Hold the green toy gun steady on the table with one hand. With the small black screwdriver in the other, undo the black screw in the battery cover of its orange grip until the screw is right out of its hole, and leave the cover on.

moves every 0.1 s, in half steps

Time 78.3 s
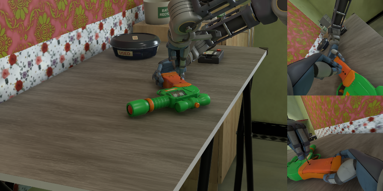C519 R515605586508545411400500491044t513511604i520567605m505567605r491537546e606554602 L521591568503599512510512401000t514460604i521455606m505458605r491463547e591517511

L502500500500524500500
L500498500500512500500
hold
hold
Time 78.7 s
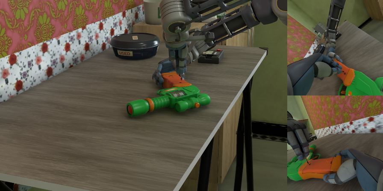C519 R515605586509545411400500491044t513511604i520567605m505567605r491537546e606554602 L521591568504599512498512401000t514460604i521455606m505457606r491463547e588522511

hold
L502504498498498506500
L502508498497498512500i498506498
R502498498 L502506498
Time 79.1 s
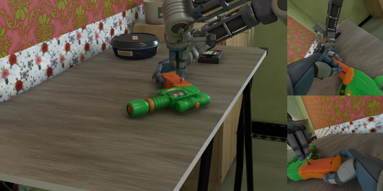C519 R515605586509545411400500491044t513511604i520567605m505567605r491537546e606554603 L521592568501599511498511401000t514460604i521455606m505457606r491463547e589520511

L502504498
L500506498
L502506498
L502506498t500491497m499504498
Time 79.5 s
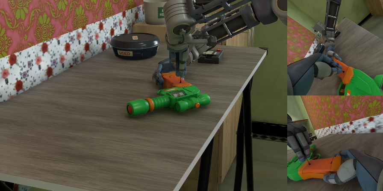C519 R515605586508545411400500491044t512511604i520567605m505568605r491537546e606554602 L521593568499599511498511401000t514459604i521455606m505458605r491463547e589520511

Lt500490496i497507497m499505497
L502506498498500500500t500488496i497508497
hold
hold
hold
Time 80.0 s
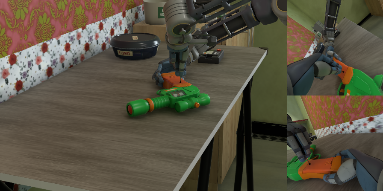C519 R515605586509545411400500491044t512511604i520567605m505568605r491537546e606554602 L521593568499599510498510401000t513459604i521455606m504459605r491463547e589520511

Ri499492500m501491499 Le491506485
Le486506473
Le486506475
L502508498e488506479
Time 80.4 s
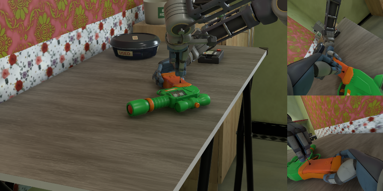C519 R515605586508545411400500491044t512511604i519567606m505567605r491537546e606554602 L521593568499599510498510401000t513459604i521455606m504458605r491463547e587520507

L502512496
Rt501517497i499493499m501492499 L504518496500500500500
L506528496
L506536494498496500500
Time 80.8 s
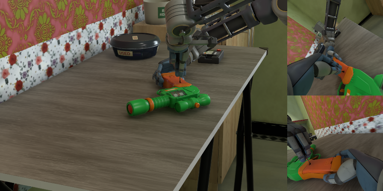C519 R515605586508545411400500491044t512511604i519567605m505568605r491537546e606554602 L521593568498599512498512401000t513459604i521455606m504458605r491463547e587520504

L508540495498476498500
L510542495496458498500
L512542495496450496500
L510542495496448496500
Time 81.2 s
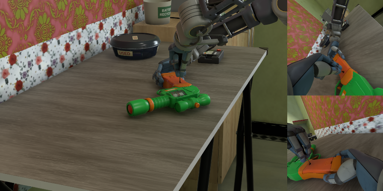C519 R515605586508545411400500491044t512511604i519567605m506568605r491537546e606555602 L522593568494599511529512405000t513459604i521456606m504458605r491463547e591512504

L510542495496448496500
L510542495496446496500
L510542497496446496500
L510542497496448496500m500505498
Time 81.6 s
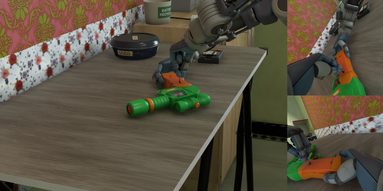C519 R515605586508545411400500491044t512511604i519567605m506568605r491537546e606555602 L522593568491599509559513421000t513459604i521456606m504458605r491463547e598506507

L510544497496448496500
L508544497496446494500
L508544497496448494500
L508546497496450494500
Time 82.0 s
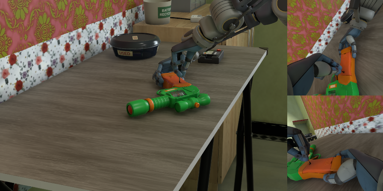C519 R515605586508545411400500491044t513511604i519567605m506568605r491537546e606555602 L522593569489599506587512453000t513459604i521456606m504458605r491463547e609504522

L508546497496450494500e569562629
L508546497494448494500e569582627
L508546497494448494500e567602620
Rt502517497m500491498 L508544497496446496500e560620606
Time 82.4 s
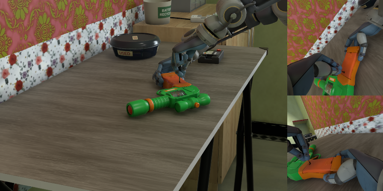C519 R515605586509545411400501491044t513511604i519567605m506568605r491537546e606555602 L522593569488599501599512489000t513459604i521456606m504459605r491463547e625516547

L508544497496446496500e546628587
L508542497496448494500e526614560
L508542495498466494500
L508542493498486496500
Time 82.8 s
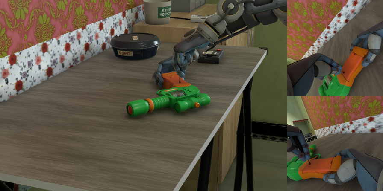C519 R515605586509545411400500491044t513511604i519567605m505568605r491537546e606555602 L522593570488599498598512517000t513460604i521456606m504459605r491463547e633534559

hold
hold
L506528496
L504516496
